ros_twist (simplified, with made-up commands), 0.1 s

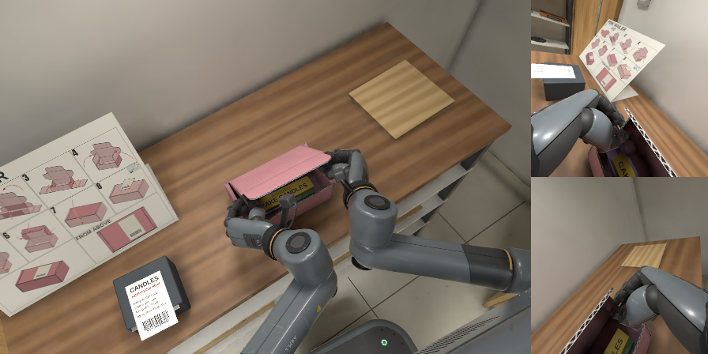R 516 -49 120, 72 39 -57, 40 -91 -12, 0, tips 18 37 123, 24 53 125, 6 51 124, -14 43 56. L 505 145 117, 77 -29 -57, -25 -96 15, 0, tips 18 -37 123, 24 -53 124, 6 -51 124, -14 -43 56. Base. Camera 158 202 858, 46 -15 -88, -43 -90 -7

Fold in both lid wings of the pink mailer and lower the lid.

right_twist: {linear: {x: -0.027, y: -0.013, z: -0.063}, angular: {x: -0.12, y: -0.64, z: 0.06}}
right_gripper: {position: 0.000}
right_thumb: {thumb_x: -0.009, thumb_y: -0.003, thumb_z: -0.004}
right_index: {index_x: 0.000, index_y: 0.000, index_z: 0.000}
right_middle: {middle_x: 0.000, middle_y: 0.000, middle_z: 0.000}
right_ring: {ring_x: 0.000, ring_y: 0.000, ring_z: 0.000}
left_twist: {linear: {x: -0.016, y: 0.011, z: -0.056}, angular: {x: 0.18, y: -0.69, z: -0.01}}
left_gripper: {position: 0.000}
left_thumb: {thumb_x: 0.000, thumb_y: 0.000, thumb_z: 0.000}
left_index: {index_x: 0.000, index_y: 0.000, index_z: 0.000}
left_middle: {middle_x: 0.000, middle_y: 0.000, middle_z: 0.000}
left_ring: {ring_x: 0.000, ring_y: 0.000, ring_z: 0.000}
cmd_vel: {linear: {x: 0.000, y: 0.000}, angular: {z: 0.00}}
